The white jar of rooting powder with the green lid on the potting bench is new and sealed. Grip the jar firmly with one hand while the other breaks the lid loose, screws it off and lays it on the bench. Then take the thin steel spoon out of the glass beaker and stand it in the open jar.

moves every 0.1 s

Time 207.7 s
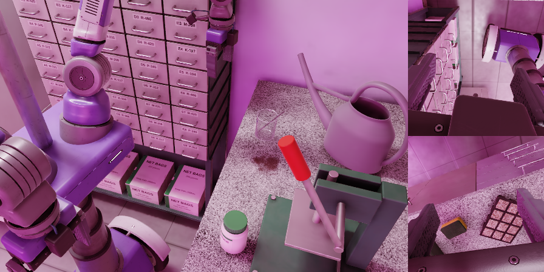C542 R441639321500600500547500588094e377560355 L511639478500600500453500412094e439560487

L500500500500500500494
R502501501501501500500 L500501497500502500500
R504504504503503500500 L500503493500505500500
R509508507506506501500 L501505486500510500500
R514511511508509501500 L502508479500514500500
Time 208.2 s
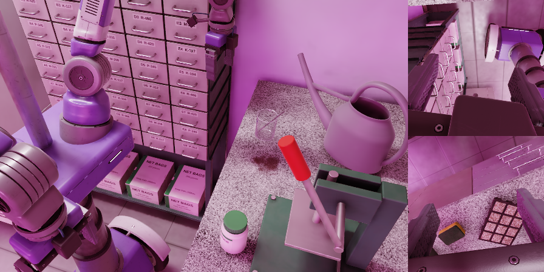C542 R442641323500600505551496586094e379561354 L511640475500600500446500416088e440560487

R517513514510511501500 L503510475500517500500
R519514515511512501500 L502510473500518500500
R519514515511512501500 L502510473500518500500
R519514515511512501500 L502510473500518500500
R519514515512513501500 L502510473500519500500
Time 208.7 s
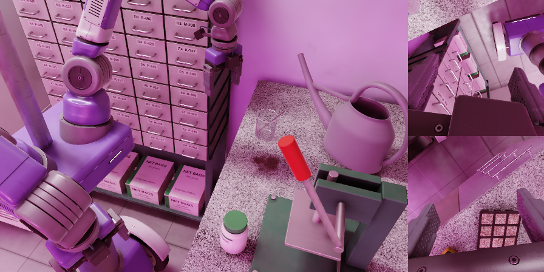C542 R453649332501596527571481568094e390564349 L513646459500600500419500441088e446562484

R519514515512513501500 L502510474500519500500
R519514515511512500500 L502510473500519500500
R520514515511512500500 L502510473500518500500
R520513515511512501500 L502510473499518500500
R520513515512512501500 L502510473499518500500
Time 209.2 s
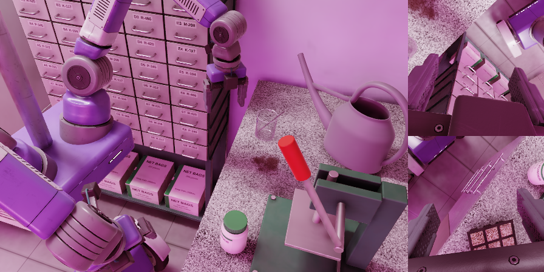C542 R464656340507589546585470544094e399570344 L514652445500600500404500473088e454564480

R520514515512512501500 L502510473500518500500
R520514514511512501500 L502510473500519500500
R520513514511513501500 L502510474500519500500
R520513514511513501500 L501510474500518500500
R520513514511512500500 L502510474500518499500
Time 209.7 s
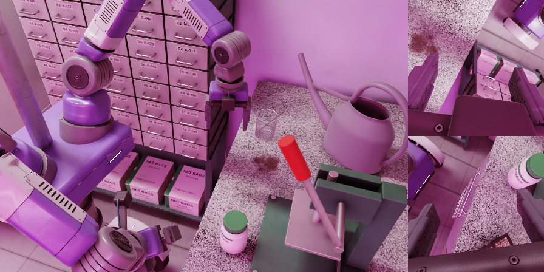C542 R475664348518577561593466516094e407577340 L515657430500600500400500508088e462568474

R520513514511512500500 L502510473499518500500
R520513513511512501500 L502510473500519500500
R520513513512512501500 L502510473500519500500
R520513513512513501500 L502510473500518500500
R520514512511513501500 L502510473500518500500
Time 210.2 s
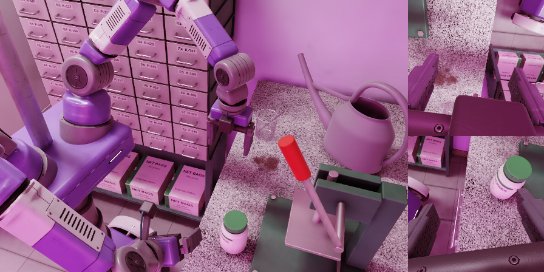C542 R485670355531565570594467489094e413585335 L516662417500600500408499539088e470573467

R519514513511512501500 L502510473499518500500
R518515512511512501500 L502511474499518500500
R518517511511512501500 L501512474500519499500
R517517511511513501500 L502512474500519499500
R516518510511513501500 L502513474500518500500
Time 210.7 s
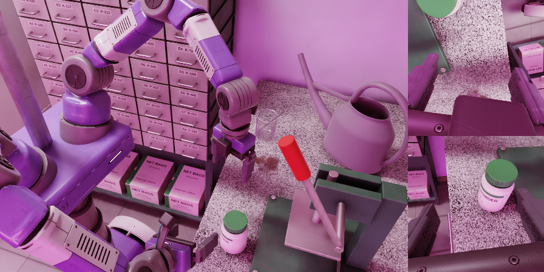C542 R496680362548549573588476459094e417595330 L517669401500600500430500571088e477580458

R516519509511512500500 L502513475500518500500
R516519509511512500500 L501514475500518500500
R514520508511513501500 L501514475500518500500
R513521507512513501500 L502515476499518500500
R512521506512512501500 L502515476499519500500
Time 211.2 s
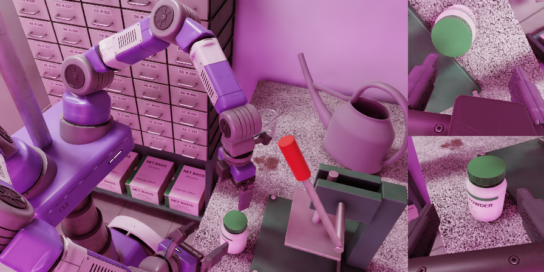C542 R504691367564534569576489436094e420610324 L518677387500600500458500591088e482590448

R511521506511512501500 L502516477500518500500
R510521505510512501500 L501516479500517499500
R508519504508509501500 L501513483500514499500
R506515503504505500500 L501508489500509500500
R503510502501502500500 L500504495500504500500
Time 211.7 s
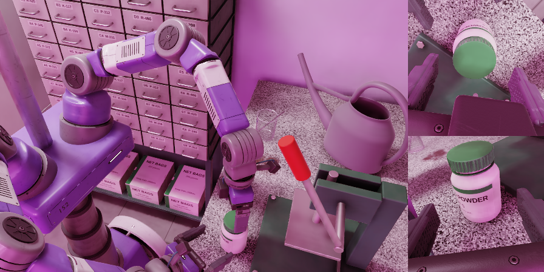C542 R508701369574526562565500424094e420626320 L519683378500600501482499598088e485599440

hold
hold
L500500500
L500500500500500500496
R503501502 L501502500500502500500
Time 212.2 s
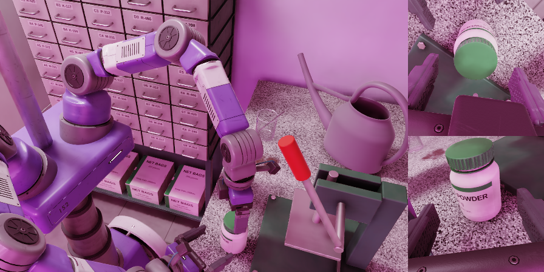C542 R508701369574526562565500424094e420627320 L519683378500600500483500599086e485599440

R507504506 L500504500500506500500
R512507511 L500507501500510500500
R516508514 L501510501500513500500
R518508516 L501512501500516500500
R519508516 L501512501499517500500
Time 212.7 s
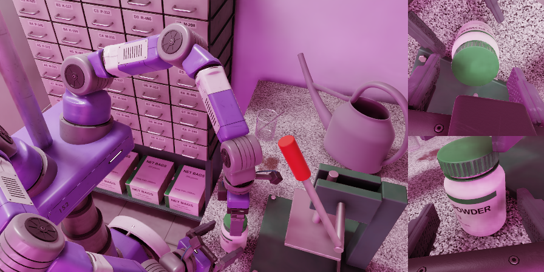C542 R516705376573526563565500424094e426632324 L519688378500600500507500600084e487601440

R518506515 L500512501500517500500
R515503512 L500512500500516500500
R511501509 L501510500500513500500
R508501507 L501507501500510500500
R506501505 L500504501500506500500
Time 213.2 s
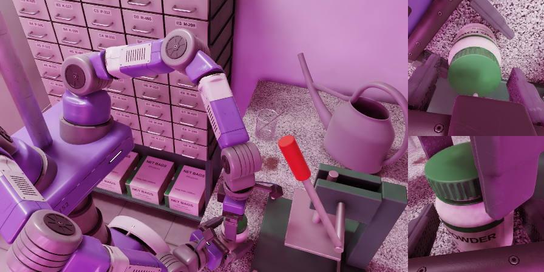C542 R523707382573526563565500424094e431636329 L520694379500600500531500595084e488605440

R503500502 L500501500
hold
R499500500501500500462 L500499499500500500460
L500500500500500500460
L500500500500500500460
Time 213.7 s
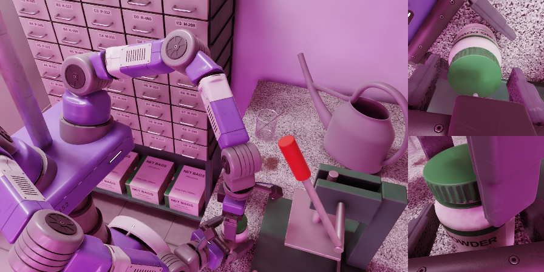C542 R523707382573526563565500424094e432636329 L520694379500600500532500595084e488606440

hold
hold
L500500500500500500472
R500500500
hold
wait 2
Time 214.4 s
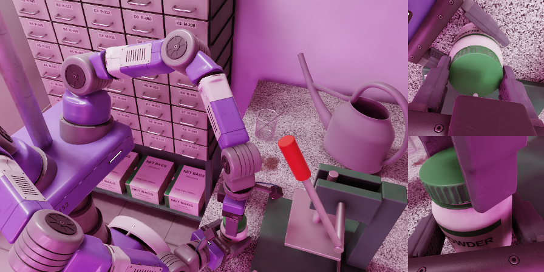C542 R523707382573526563565500424072e432636329 L520694379500600500532500595060e488606440

L500500500500495500500
L500500500500490500500
L500500500500482500500
L500500500500475500500e499499500
L500500500500467500500
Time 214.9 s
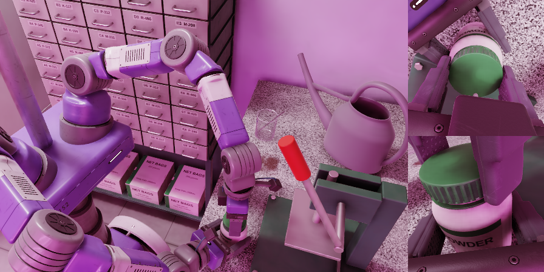C542 R523707382573526563565500424072e432636329 L520694379500600500501500600060e488605440

L500500500500460500500
L500500500500453500500
L500500500500449500500
L500500499500448500500
L500500499500447500500
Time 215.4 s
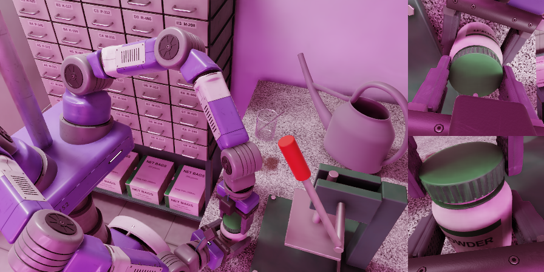C542 R523707382574526563565500424072e432636329 L520693379500600500421500562060e485602436

L500500499500447500500
L500500499500447500500
L500500500500447500500
L500500500500447500500
L500500500500447500500
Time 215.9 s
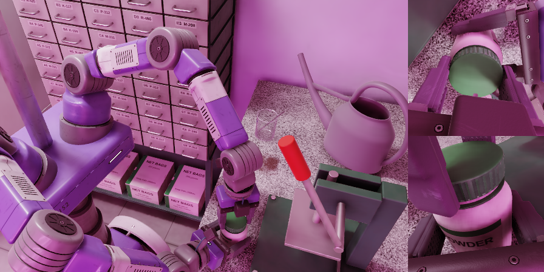C542 R523707382574526563565501424072e432636329 L519693379500600500406500467060e481598432

L500500499500447500500
L501500499500447500500
L501500500500447500500
L501500500500446499500
L500500500500446499500
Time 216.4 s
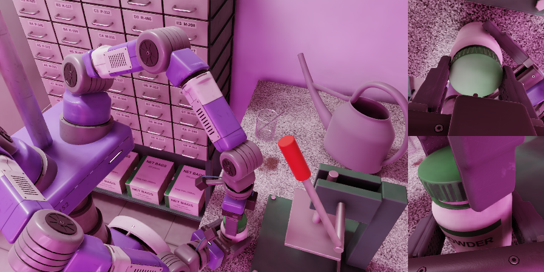C542 R523707382573526563565501424072e432636329 L519693379500600500468500405060e477595426

L500500500500447500500
L501500500500447500500
L501500500500447500500e493499491
L500500500500447500500
L500499500500447500500
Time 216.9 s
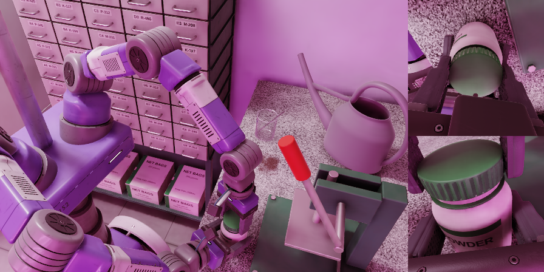C542 R523707382573526563565500424072e432636329 L519693379500600500570500429060e472594421

L500499500500448500500
L500498500500454500500
L500498500500461500500
L500496500500471500500
L500496500500480500500
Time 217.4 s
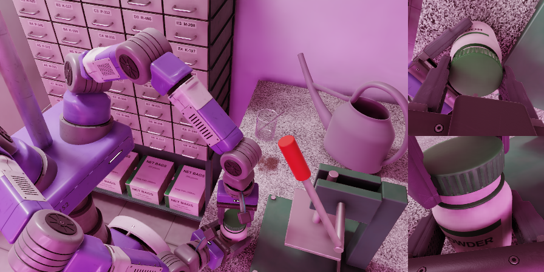C542 R523707382573526563565500424072e432636329 L520692379500600500600500493060e468594416

L500496500500488500500
L500497500501494500500
hold
hold
hold
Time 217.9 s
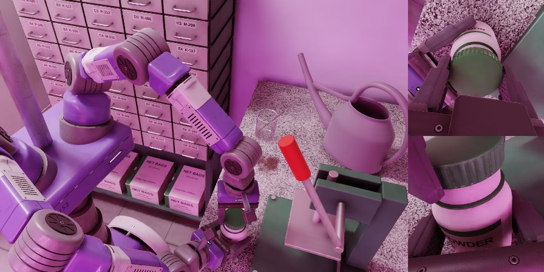C542 R523707382573526563565500424072e432636329 L520691379500600500600500502060e467593415

R500500500500500500522 L500491501
L500483504500501500500
L502484513500506500500
R499500499 L504489523500513500500
R496500497 L505495530500517501500
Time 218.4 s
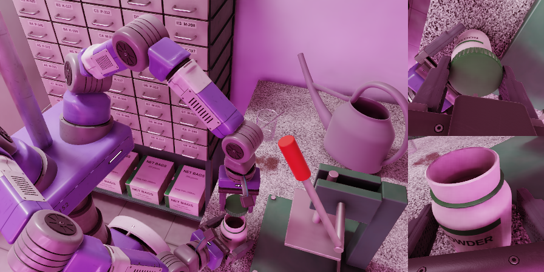C542 R523707381573526563565500424094e432636329 L521684386500600500599500488060e466588420

R493499494 L505498532500518501500
R488497490 L505500532500518500500
R484495487 L506501531500518500500
R480493483 L505505531500518500500
R478490481 L505509530500518500500
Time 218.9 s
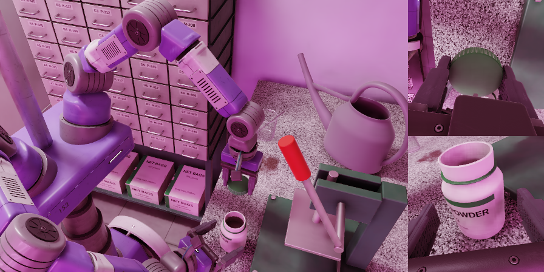C542 R516705376574526563565500424094e426632324 L523685401500600500591500459060e470583432

R476485480 L505515527500518500500
R476481480 L504520523500518500500
R478477481 L503526517500518500500
R480474484500500500500 L502529511500518500500
R482473486 L501531506500519500500
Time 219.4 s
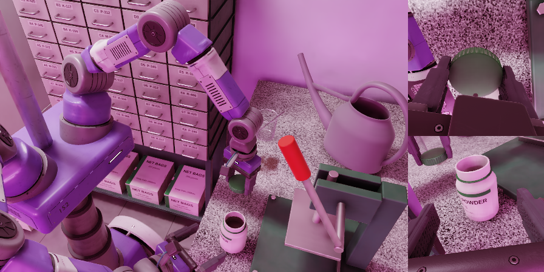C542 R502692364574526562564500423094e415619318 L525699413500600500569500428060e477587438

R485474488 L500532503500518499500
R488479490 L500532500500517500500
R490483491 L500530500500516500500
R493487494 L501525500500509500500
R496491496 L500520500
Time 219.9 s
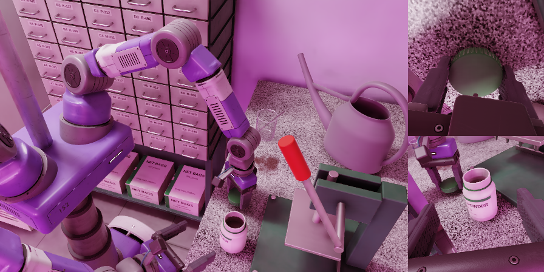C542 R497682360574526562565500424094e408608318 L525714413500600500549500413060e483597437

R498496498 L500515499
L500511500
L500505500
hold
L500502500500500500500
hold
L500500500
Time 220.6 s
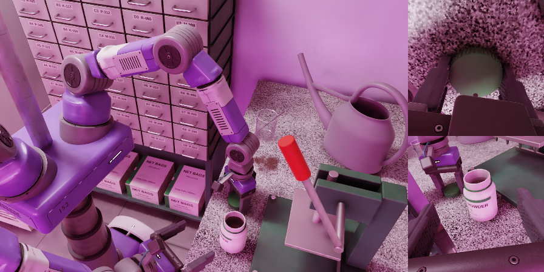C542 R496682359574526562565500424094e407607318 L525717413500600500549500413060e484600436

hold
hold
hold
L500500500500500500520
hold
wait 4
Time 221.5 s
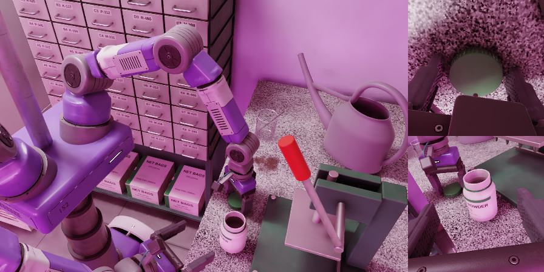C542 R497682359574526562565500424094e407607318 L525717413500600500549500413080e484600436

hold
L500494500
L500484500
L500470501500504500500
L501458503500508500500
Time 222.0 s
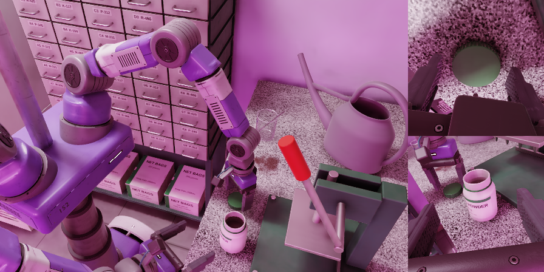C542 R497682359574526562565500424094e407607318 L525711413500600500547500412080e482595438

L504452506500511500500
L507451512500512500465
L511455521500512500500
L515461528500512500500
L520469534500513499500
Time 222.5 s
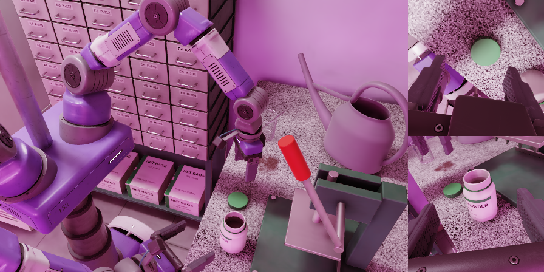C542 R496682359574526562565500424094e407607318 L530686422501600499526499404066e476582450

L523478540500513498500
R500500500 L525486544500512498500
L525493545500512498500
L526497545500513498500
L526498545500513498500
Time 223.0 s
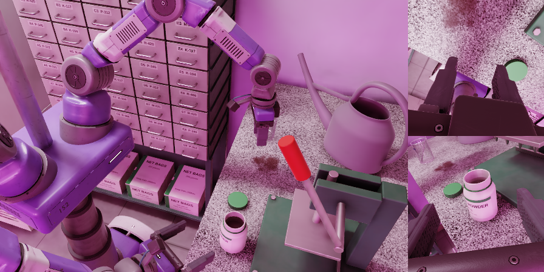C542 R496682359574526562565500424094e407607318 L543678445504600499502499400045e478582464

L526499545500513498500
L526500545500513497500
L526501545500512498500
L526502546500512498500
L525504544501512498500
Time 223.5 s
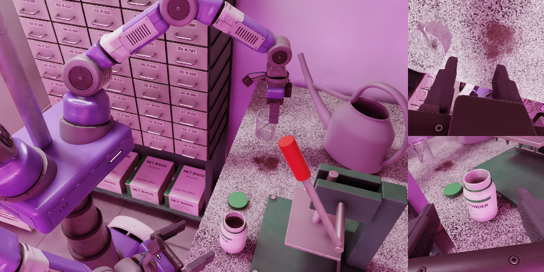C542 R496682359574526562565500424094e407607318 L557678470507600497479499402045e484591476

L523505541501511499500
L518505532
L512504522500502499500
L506502511
hold
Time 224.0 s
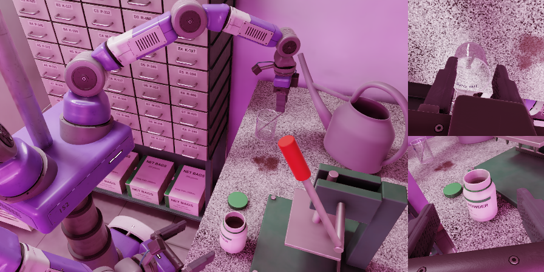C542 R497682359574526562565500424094e407607318 L565681485508600497469500405045e488601482

L500500500
hold
L500501500500500500494
L501505500
L501511500500500500485
L502517500
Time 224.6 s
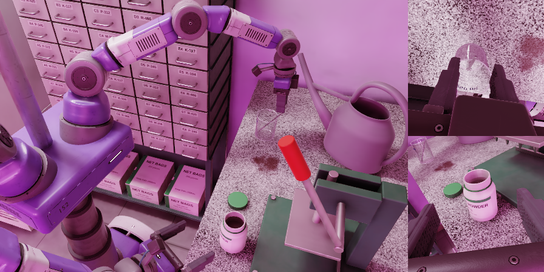C542 R496682359574526562565500424094e407607318 L565683486508600497469500405032e489603482

L503520500500500500493
L502518500
L501514500
L501507500
L500502500
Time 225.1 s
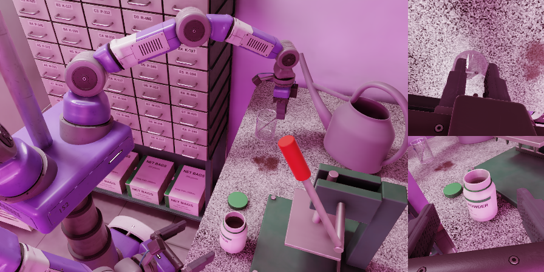C542 R496682359574526562565500424094e407607318 L566691486508600497469500405025e491608481

L500500500
L500500500500500500475
hold
hold
hold
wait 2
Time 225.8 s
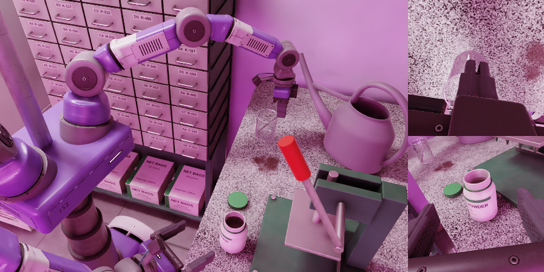C542 R496682359574526562565500424094e407607318 L566691486508600497469500405004e491608481

hold
hold
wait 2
L500491500
L501481500
L501468500500500498500
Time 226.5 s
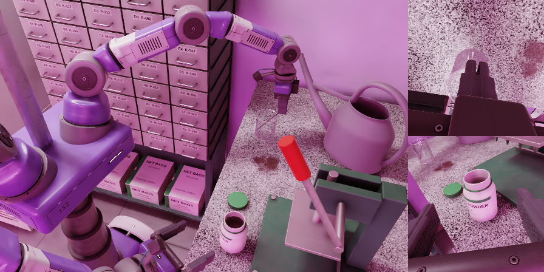C542 R497682359574526562565500424094e407607318 L566687486509600497469500405003e490606481

L500458499499500496500
L499450500498500495500
L498449498498500496500
L498454489499500497500
L497461477
